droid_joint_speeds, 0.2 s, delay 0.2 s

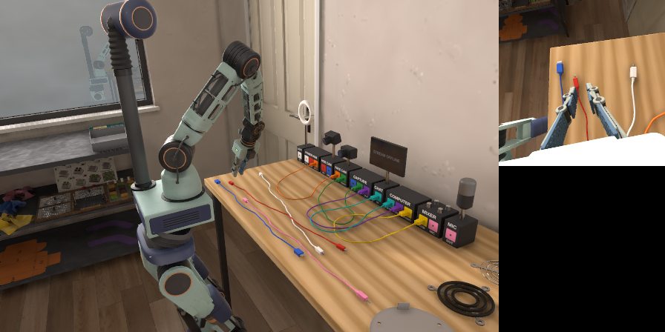R joints 24 36 52 130 5 20 -84, 346 268 73, -9 49 -86, 99 17 0, 23. Torso joints 387. Base. Camera -215 -1141 685, 37 85 -36, 90 -42 -6

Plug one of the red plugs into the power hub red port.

[-0.09, 0.07, -0.03, 0.00, -0.04, -0.09, -0.02, 0.83, 0.000, 0.000, 0.000, 0.00]
